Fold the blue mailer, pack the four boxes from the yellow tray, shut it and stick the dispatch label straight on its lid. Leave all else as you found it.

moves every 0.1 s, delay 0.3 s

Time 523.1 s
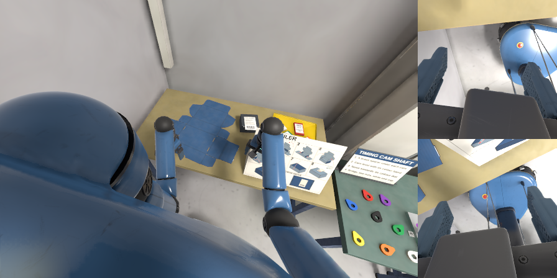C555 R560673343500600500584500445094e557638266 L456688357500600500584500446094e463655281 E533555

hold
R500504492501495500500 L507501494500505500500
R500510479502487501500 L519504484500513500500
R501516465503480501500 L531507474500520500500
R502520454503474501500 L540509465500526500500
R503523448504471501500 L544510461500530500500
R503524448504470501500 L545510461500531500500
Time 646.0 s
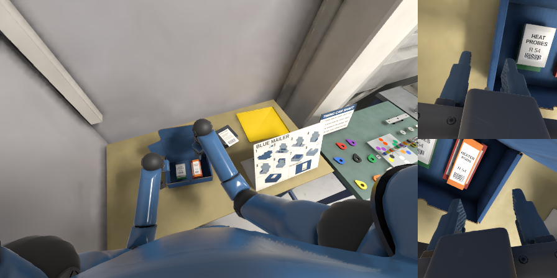C556 R496682351493600505575502566060e537647282 L443699335486595529598508519040e448655239 E494556

R509485508488536515500 L497526503
R509485508486536515500 L496526502
R509485508483535515500 L497526503
R509485509482535514500 L497525503500500500460
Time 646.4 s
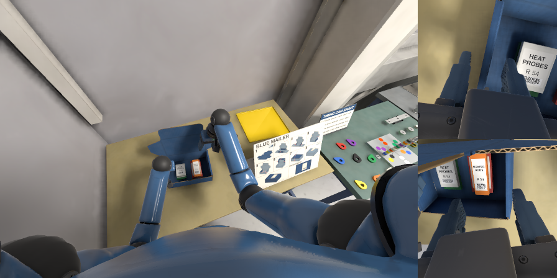C556 R500675356469595499594531514060e543647285 L443711339483593531597510523040e448655241 E494556

R509486509481534513500 L498515501
R508486509479534513500
R506488510478533513500
R505489511477532512500
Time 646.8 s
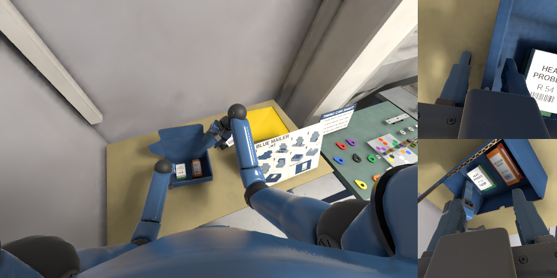C556 R504669359448586497578545456060e548647287 L442721340483593531597510523038e448655243 E494556

R504491513477532512500 L499500500
R503494514478532512500
R502497514481527510500
R500498512485521508500
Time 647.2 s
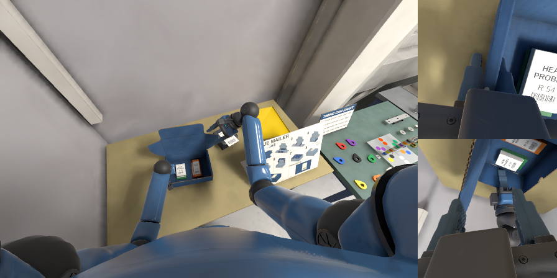C556 R506664365432573499536533413060e552646290 L443721341486594532597507521015e448655243 E494556

R500499507491512504500
hold
hold
L498501500
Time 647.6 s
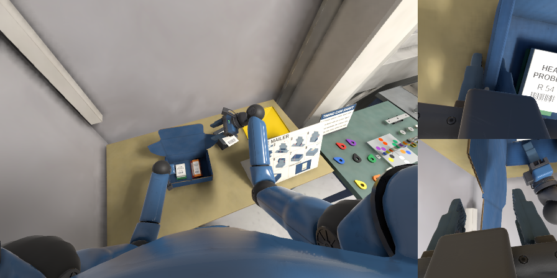C556 R507663369425565506504514401060e553646289 L443721341487594533598506521015e448655242 E494556

L498501500499498504507
L498503500
L498505500
L498508500
L498513499
L498517499
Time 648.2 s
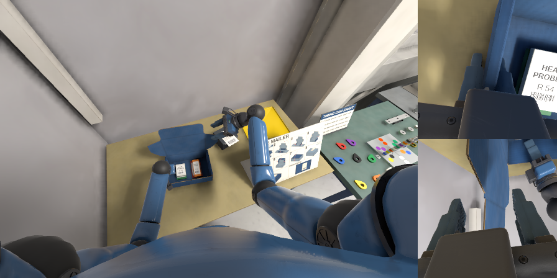C556 R507663369425566506503514401060e554646289 L443721341487594533598506521015e448655243 E494556

R499501503 L497522499
L498524498499498503507
L498527498499498503507
L498523498499499502507
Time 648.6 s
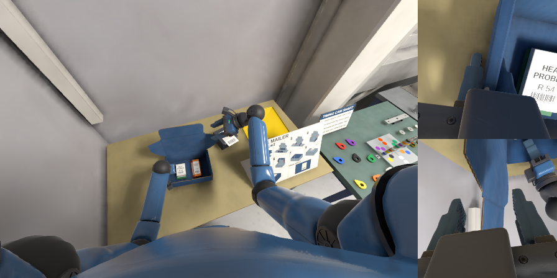C556 R506663370425565507503514401060e553647290 L442722342486593533597507521017e447655245 E494556

hold
hold
hold
L499510499500499503519
